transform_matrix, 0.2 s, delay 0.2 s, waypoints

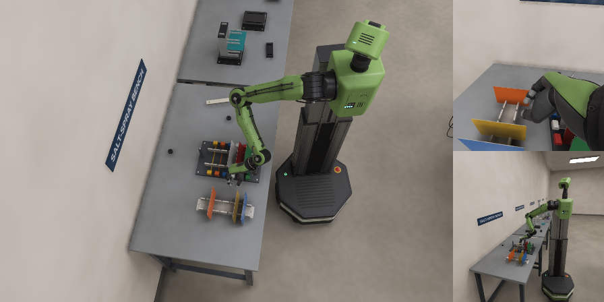R 277 -529 173, 45 -21 -87, -40 -92 2, 14, tips 15 32 125, 21 61 126, 4 61 125, -12 62 122. Base. Camera 962 -473 1881, -45 -4 -89, 6 100 -8
matrix: 0.802 -0.398 0.447 0.277 -0.338 -0.917 -0.211 -0.529 0.493 0.018 -0.870 0.173; gripper: 0.014; thumb: 0.015 0.032 0.125; index: 0.021 0.061 0.126; middle: 0.004 0.061 0.125; ring: -0.012 0.062 0.122
base: 0.000 0.000 0.000

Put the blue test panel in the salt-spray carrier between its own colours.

matrix: 0.805 -0.388 0.448 0.277 -0.331 -0.921 -0.204 -0.530 0.492 0.016 -0.871 0.172; gripper: 0.015; middle: 0.004 0.061 0.126; ring: -0.012 0.061 0.122
base: 0.000 0.000 0.131
